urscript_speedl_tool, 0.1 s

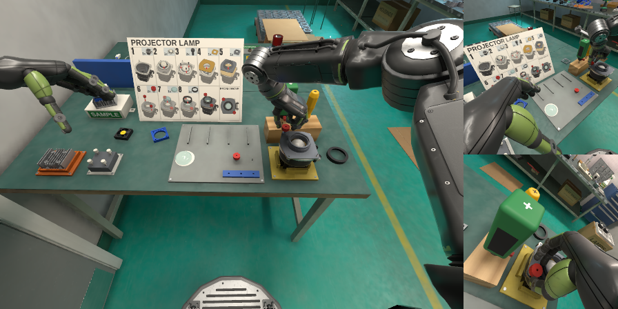R 171 428 466, 1 100 1, 100 -1 -3, 28, tips 15 26 124, 24 70 126, 7 69 125, -10 42 58, -22 40 52. L -297 266 336, 54 82 -21, -35 -1 -94, 96, tips 15 12 123, 21 -106 124, 4 -106 125, -13 -107 122, -28 -104 102. Base. Head -1 51. Camera 553, 0 78 63, 100 0 0

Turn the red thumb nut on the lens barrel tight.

speedl(in_tool([0.000, 0.000, 0.000, 0.04, 0.02, -1.87]), a=5) # right
rq_move(177) # right
set_thumb([0.000, 0.000, 0.000]) # right
set_index([-0.011, 0.000, 0.005]) # right
set_middle([0.000, 0.000, 0.000]) # right
set_ring([0.001, -0.005, 0.019]) # right
set_little([-0.003, -0.003, 0.019]) # right
speedl(in_tool([0.000, 0.000, 0.000, 0.00, 0.00, 0.00]), a=5) # left
rq_move(0) # left
set_thumb([0.000, 0.000, 0.000]) # left
set_index([0.000, 0.000, 0.000]) # left
set_middle([0.000, 0.000, 0.000]) # left
set_ring([0.000, 0.000, 0.000]) # left
set_little([0.000, 0.000, 0.000]) # left
set_base([0.000, 0.000, 0.00])
set_head([0.00, 0.00])
